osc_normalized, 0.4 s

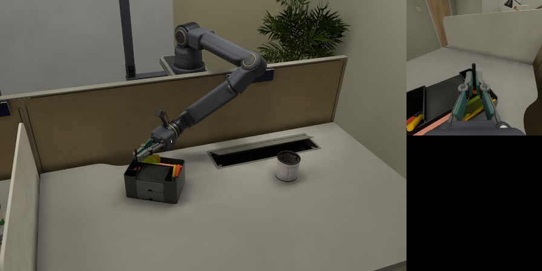R 463 -273 116, 50 -85 -17, -86 -50 0, 6. Camera 1469 -409 812, -80 28 -53, 32 95 1

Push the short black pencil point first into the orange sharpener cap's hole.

[0.000, 0.000, 0.000, 0.000, 0.000, 0.000, 0.93]
